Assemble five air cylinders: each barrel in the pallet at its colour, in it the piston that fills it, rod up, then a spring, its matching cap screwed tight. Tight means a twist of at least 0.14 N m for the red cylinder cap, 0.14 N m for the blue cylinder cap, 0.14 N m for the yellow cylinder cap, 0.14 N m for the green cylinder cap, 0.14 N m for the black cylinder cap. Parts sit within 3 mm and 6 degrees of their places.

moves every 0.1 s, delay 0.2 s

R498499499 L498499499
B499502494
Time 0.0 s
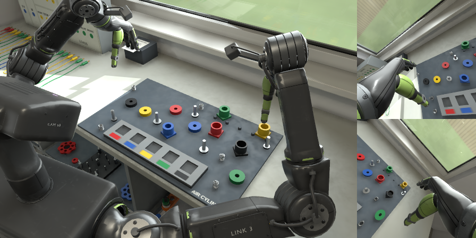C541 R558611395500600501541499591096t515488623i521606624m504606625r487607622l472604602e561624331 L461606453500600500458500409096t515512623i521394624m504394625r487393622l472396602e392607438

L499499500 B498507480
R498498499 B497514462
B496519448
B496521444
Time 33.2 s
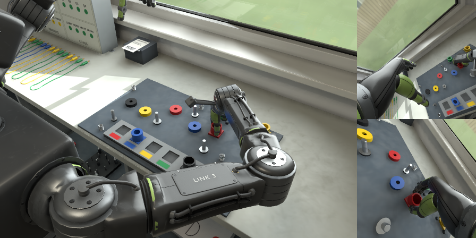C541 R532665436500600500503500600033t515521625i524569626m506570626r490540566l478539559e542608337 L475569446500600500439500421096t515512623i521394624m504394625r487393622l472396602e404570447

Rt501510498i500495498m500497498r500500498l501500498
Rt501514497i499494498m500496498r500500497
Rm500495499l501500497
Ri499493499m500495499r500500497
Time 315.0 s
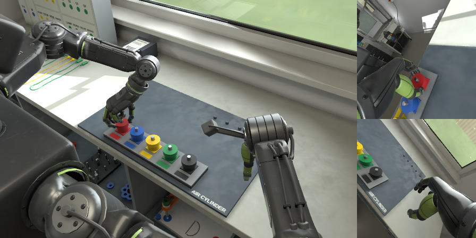C541 R544636369500600500529500596059t515510624i524583625m506583625r490540566l479540559e536598271 L453660438500600500596500528039t514480624i524426626m506426626r490458556l478458551e408592451

L499499500t500502500i500498500m500498500r500501500
L499498500501498500500t500504500i500496500m500496500r500501500
L499497500501492500500t500509500i500491500m500490500r500501502l500501501e500497500
L499496500500483500500t501508500i500492500m500490499r500500504l500501504
L498495500500472500500m500495499r499499505l501502506
L497496499500464500500i500499500r500501506l500500504e482503506
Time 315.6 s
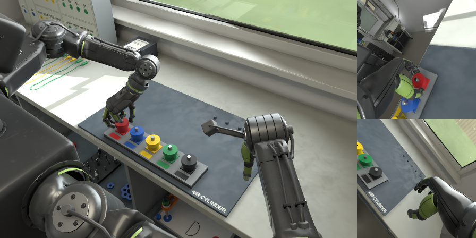C541 R544636369500600500529500596059t515510624i524583625m506583625r490540566l479540559e536598271 L453660438500600500594500533048t514484624i524421626m506421626r490459556l478458551e408592451

L498495499500456499500r500500504l500500502e477500507
L498495500500451500500l500500502e470498507
L498497500500450500500r500500502e464501507
L498498499500450499500r500501503
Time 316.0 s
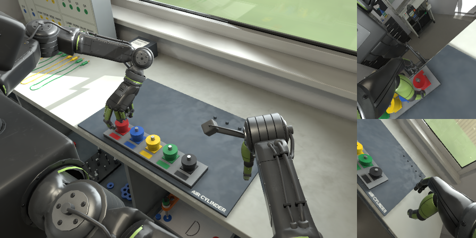C541 R544636369500600500529500596059t515510624i524583625m506583625r490540566l479540559e536598271 L453658438500600501558499582059t515490624i524417626m506416625r490459563l478460556e397592454

L498499499500450499500r500500502l501500501e457500504
L498499500500450500500r500501501
L498499500500450500500l500500501e456495498
L498499499500449499500l500501501
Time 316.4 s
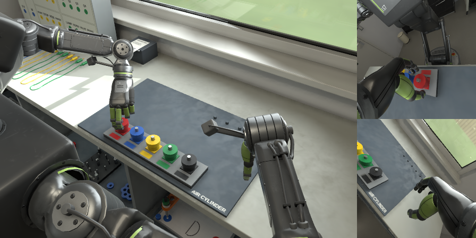C541 R544636369500600500529500596059t515510624i524583625m506583625r490540566l479540559e536598271 L452658438500600501494499600059t515490624i524417626m506416625r490459566l478460558e383592456

L499499499500451499500e463488493
L499499499500454499500
L499499499500462499500e482479492
L499499499500470500500
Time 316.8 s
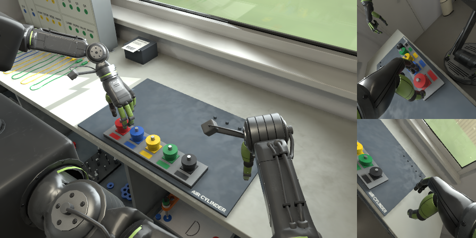C541 R544636369500600500529500596059t515510624i524583625m506583625r490540566l479540559e536597271 L452658439500600500422500562059t515490624i524417626m506416625r490460566l478461559e362587453

L499499499501474500500
L499499499500476500500
L499499499500477500500e501487496
L499499499500477500500e496505500
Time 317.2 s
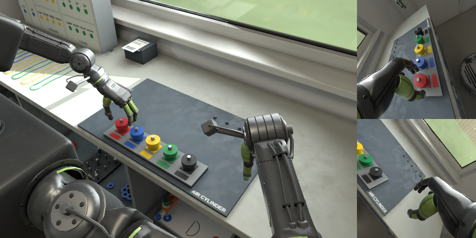C541 R544636369500600500529500596059t515510624i524583625m506583625r490540566l479540559e536597271 L452658438500600501402500521059t515490624i524417626m506416625r490460566l478461559e361577450

L499499499500476500500e493518503
L499499500500475500500e494523505
L499500500500471500500e500528506
L499499500501461500500e511528508
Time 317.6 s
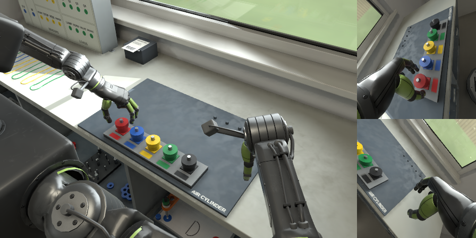C541 R544636369500600500529500596059t515510624i524583625m506583625r490540566l479540559e536597271 L452658438500600500401500486059t515490624i524417626m506416625r490460566l478461559e359582451

L500499500501454500500
L501500499501451500500
L501501499500451501500
L500503499500455501500e553501503
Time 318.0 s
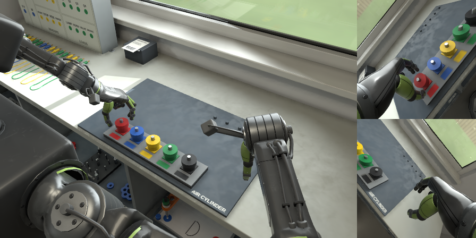C541 R544636369500600500529500596059t515510624i524583625m506583625r490540566l479540559e536598271 L452658438500600500420500440059t515490624i524417626m506416625r490460566l478461559e364590454

L500504499501464501500e547496499
L499504499501475501500e533497498
L498503499500484501500
hold
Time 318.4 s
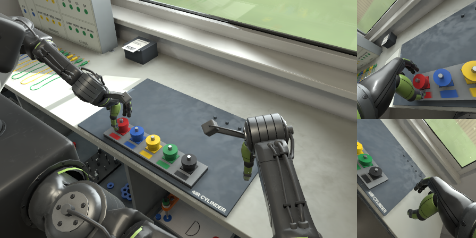C541 R544636369500600500529500596059t515510624i524583625m506583625r490540566l479540559e536598271 L453659438501600500474500404059t515490624i524417626m506416625r490460566l478461559e385591456

hold
L499500500501500500500
L499500500
L499499500500500500500
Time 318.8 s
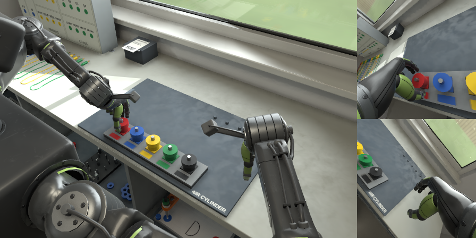C541 R544636369500600500529500596059t515510624i524583625m506583625r490540566l479540559e536598271 L453660438500600500488500401059t515490624i524417626m506416625r490460566l478461559e390591455

L498499500t500494500i500505499m500505500
hold
Li500505500m500505500
Lt500496500i500505500m500505500
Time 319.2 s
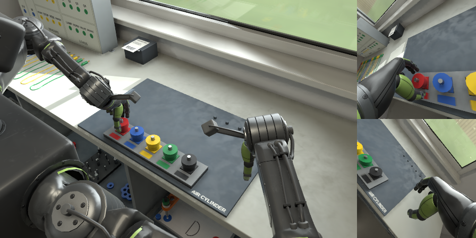C541 R544636369500600500529500596059t515510624i524583625m506583625r490540566l479540559e536598271 L453660438500600500488500401054t515487624i524419625m506418625r490460566l478461559e389591455

Lt500496500m500505500
Li500505500m500505500
Lt500496500i500504500m500505500
Lt500501500i500499500m501500500
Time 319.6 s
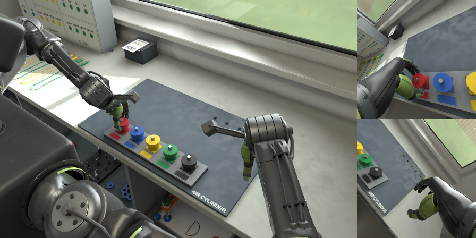C541 R544636369500600500529500596059t515510624i524583625m506583625r490540566l479540559e536598271 L453660438500600500488500401042t515482624i524426625m506425625r490460566l478461559e389591455

Lt500494499i499501499m500502499
Lt501487498i499504499m500505498r500500497l501499498
Lt501482497i499508499m500508498
Lt501484497m500508498r500500497l501499497
L499499500500503500500t501484497i499509499m500509498r500500497
L499500500500511500500t501484497r500500497l500500498
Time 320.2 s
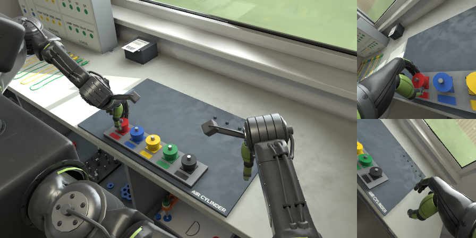C541 R544636369500600500529500596059t515510624i524583625m506583625r490540566l479540559e536598271 L453660438500600500488500401039t515480624i523426625m506426625r490460563l479460557e389591455

L498501500500521500500r500500497l500500498
L498502500499533500500r500500497l500500498e465497501
L498502500499542499500
L497502500500549499500r500499498l500499498e448498495
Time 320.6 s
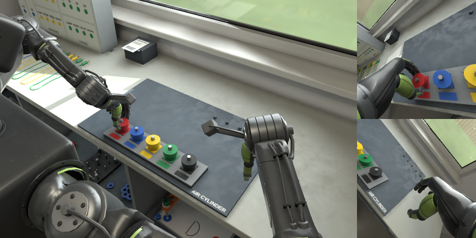C541 R544636369500600500529500596059t515510624i524583625m506583625r490540566l479540559e536597271 L453660438500600500465500406039t515480624i523427625m506426625r490460560l479460555e380590456

L497503500500550499500
L497503499499546500500e465492492
L497502500499541500500r499499499l500499498
L497502500499536499500e489486494
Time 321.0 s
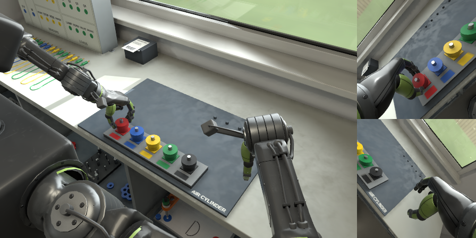C541 R544636369500600500529500596059t515510624i524583625m506583625r490540566l479540559e536597271 L452660438500600500413500451038t516480624i523427625m506426625r490460558l479459552e362587453

L497502500500530499500
L497502500500527500500r500499499
L497502500500526500500e500505501
L497503501500527500500e496523504
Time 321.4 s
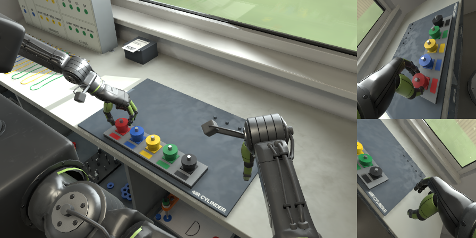C541 R544636369500600500529500596059t515510624i524583625m506583625r490540566l479540559e536598271 L452660438500600501400500500038t516479624i523427625m506426625r490459557l478458551e360582451

L497503501499530500500
L497503501499533500500
L497503500499536500500
L497503500499543500500
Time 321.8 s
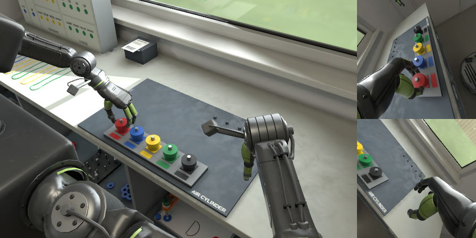C541 R544636369500600500529500596059t515510624i524583625m506583625r490540566l479540559e536597271 L452660438500600501409500541038t516479624i524426625m506426625r490458556l478458551e360590453

L498503501500550500500e535513507
Re500500500 L498503501500554500500
L498502501500556500500
L498503501499555500500
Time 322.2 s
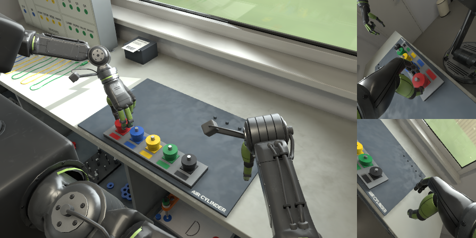C541 R544636369500600500529500596059t515510624i524583625m506583625r490540566l479540559e536598271 L452660438501600501454499589038t516479624i524426625m506426625r490458556l478458551e374596456

L498503501500554501500e549505497
L498503501500550501500
L499503501500545501500e538498493
L498503501500539501500
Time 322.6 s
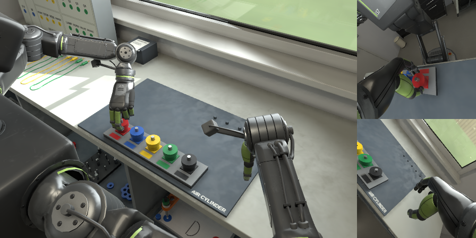C541 R544636369500600500529500596059t515510624i524583625m506583625r490540566l479540559e536597271 L453660438501600500533499594038t515479624i523426625m506426625r490458556l478458551e394597455

L498502501501534501500
L498502501500529501500
L499503500500525500500t498485497i500510498r500499499e513499496
L499502500500521500500
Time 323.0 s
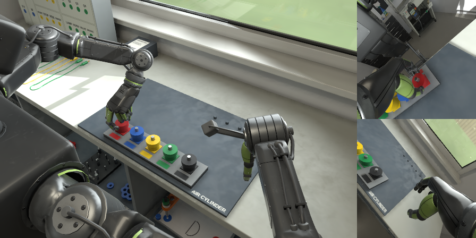C541 R544636369500600500529500596059t515510624i524583625m506583625r490540566l479540559e536598271 L453661438501600500578499563038t517479624i523426625m506426625r490458556l478458551e403596453

L499502500500518501500
L499502500500514501500e510495496
L499502500500511500500t495485497
hold
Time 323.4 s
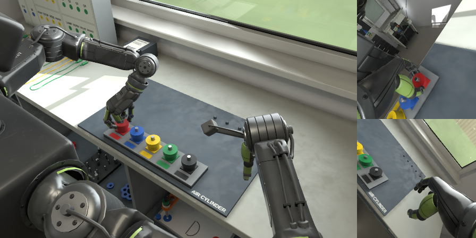C541 R544636369500600500529500596059t515510624i524583625m506583625r490540566l479540559e536598271 L453661438500600500592500538038t518479624i523426625m506427625r490457556l478458551e407595451

hold
Lt493486496
hold
Lt494489498i500507499m501505499
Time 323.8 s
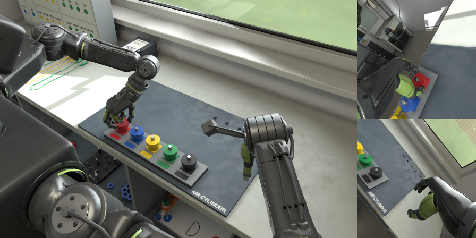C541 R544636369500600500529500596059t515510624i524583625m506583625r490540566l479540559e536598271 L453661438501600500595499532037t519479624i524426625m505427625r490457556l478458551e407594451

L499501500t498496500i500503500m500502500
L499500500t500501500i500499500m500499500
Lt500503500i499497500m500497500
L498498500t500505500i500495500m500495500
L498494500t498511500i500491500m501490500r500501504l500502504
L499488500t497509500i500493500r500501503l500501503e501491499
L499482499500494500500t497505500i500497500m501495500r500502507l501502506e500487499
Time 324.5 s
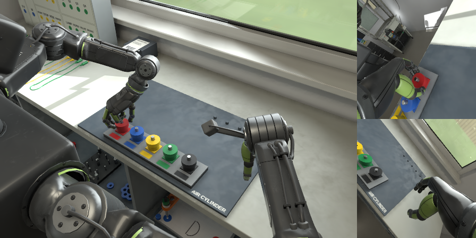C541 R544636369500600500529500596059t515510624i524583625m506583625r490540566l479540559e536598271 L453660438500600500595500532049t519484624i524420626m505421625r490458556l478458551e407594451

L498478500500486500500m501500500r500501504l500501503e496481499
L496479502500472500500l500500503e489482501
L495479503500460500500t499500500r500500502l500500502e478490505
L493481504500454500500r500501503e469494507
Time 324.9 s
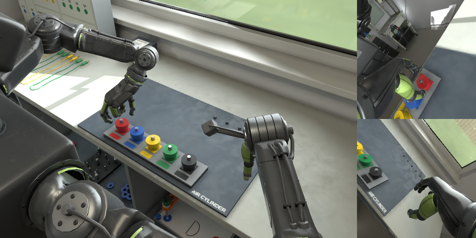C541 R544636369500600500529500596059t515510624i524583625m506583625r490540566l479540559e536598271 L453651438500600500585500552058t516490624i524417626m506417625r490459562l478460556e404586451

L491483505500452500500r500500502e462499508
L489486506500451500500r500500502l501500501e455501507
L488488507500452500500e452498504
L488488508500452500500l500500501e449496500
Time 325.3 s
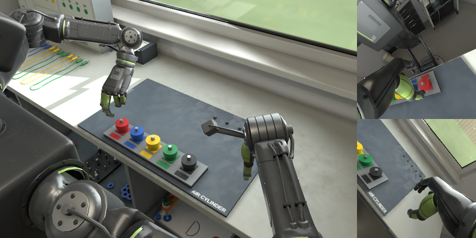C541 R544636369500600500529500596059t515510624i524583625m506583625r490540566l479540559e536598271 L449644441500600500530500595058t515490624i524417626m506417625r490460565l478460558e388585455

L487490508500452500500l500501501e447496496
L486492509500452500500e446497492
L485492510500452499500e446498488
L484493510500452499500e449500485
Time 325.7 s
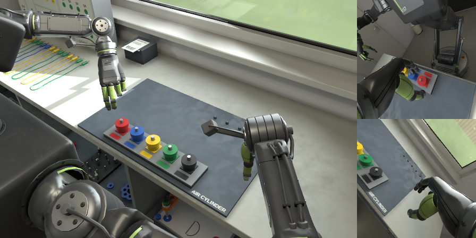C541 R544636369500600500529500596059t515510624i524583625m506583625r490540566l479540559e536598271 L444640445500600501458499591058t515490624i524417626m506417625r490460566l479461560e365583453

L484494510500452500500e452501482
L483494511500452500500e457502480
L482495512500452500500e460504479
L480495513500453500500e464506479
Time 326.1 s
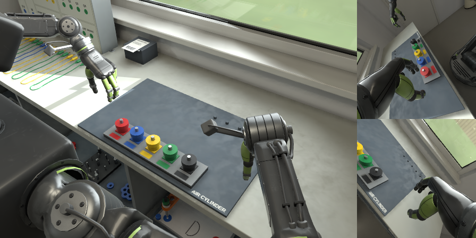C541 R544636369500600500529500596059t515510624i524583625m506583625r490540566l479540559e536598271 L437638450500600501408500539058t515490624i524417626m507417625r490460566l479461560e343583445

L477496515499454500500e470517482
L472497520500456500500
L467498525500460501500
L469498523500473501500
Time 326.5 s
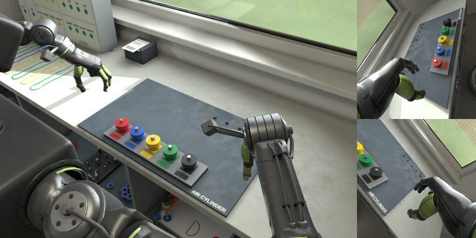C541 R544636369500600500529500596059t515510624i524583625m506583625r490540566l479540559e536597271 L427636457501600500404501471058t515490624i524417626m507417625r490460566l479461560e329590437

L474499519500485501500
L482499513
L491499506
hold
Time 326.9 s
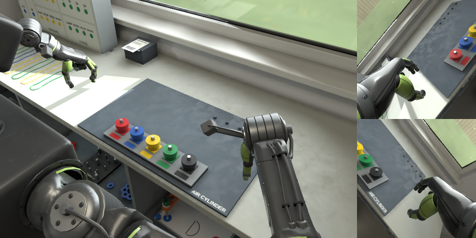C541 R543636369500600500529500596059t515510624i524583625m506583625r490540566l479540559e536597271 L416636465501600500416500446058t515490624i524417626m507417625r490460566l479461560e322596432

L500499500500500500500
hold
hold
hold
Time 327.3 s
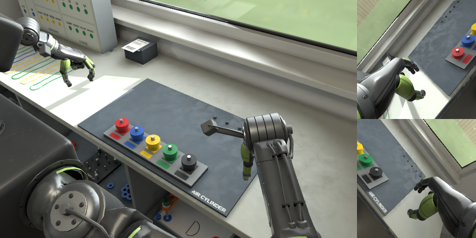C541 R544636369500600500529500596059t515510624i524583625m506583625r490540566l479540559e536597271 L416636466501600500416500446058t515490624i524417626m507417625r490460566l479461560e322596431

hold
hold
L500500500
hold
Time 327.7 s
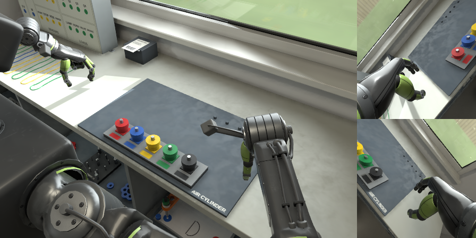C541 R544636369500600500529500596059t515510624i524583625m506583625r490540566l479540559e536597271 L416636466500600500416500446058t515490624i524417626m507417625r490460566l479461560e322596431

hold
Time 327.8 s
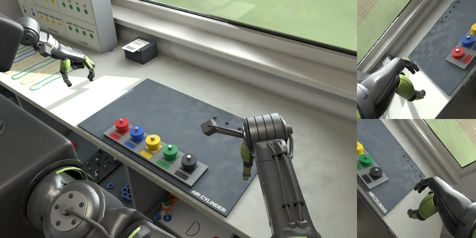C541 R544636369500600500529500596059t515510624i524583625m506583625r490540566l479540559e536597271 L416636466500600500416500446058t515490624i524417626m507417625r490460566l479461560e322596431

L500499499
hold
hold
hold
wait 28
done
